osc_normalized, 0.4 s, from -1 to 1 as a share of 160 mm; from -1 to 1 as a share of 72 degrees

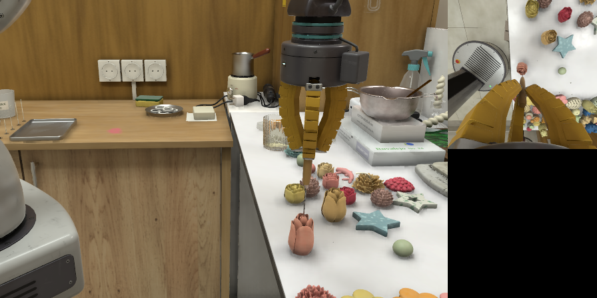R 434 -215 163, 1 0 -100, 87 -49 1, 10. Camera -61 -494 360, 71 62 -33, 66 -75 1

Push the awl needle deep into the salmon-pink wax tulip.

[0.004, 0.000, -0.009, 0.000, 0.000, 0.000, 0.88]
